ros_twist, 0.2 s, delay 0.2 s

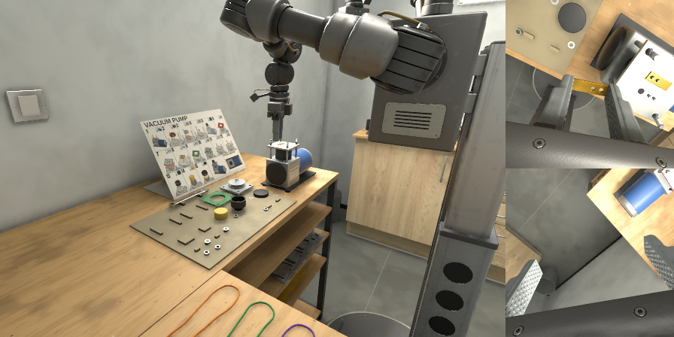R 337 -302 532, 0 0 -100, 53 85 1, 110. L 456 39 218, 0 0 -100, 25 -97 0, 35. Base. Camera -8 886 444, 53 -78 -34, -83 -56 0

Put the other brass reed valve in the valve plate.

right_twist: {linear: {x: 0.000, y: 0.000, z: 0.000}, angular: {x: 0.00, y: 0.00, z: 0.00}}
right_gripper: {position: 0.110}
left_twist: {linear: {x: 0.008, y: -0.105, z: -0.086}, angular: {x: 0.02, y: 0.04, z: -0.36}}
left_gripper: {position: 0.030}
cmd_vel: {linear: {x: 0.000, y: 0.000}, angular: {z: 0.00}}
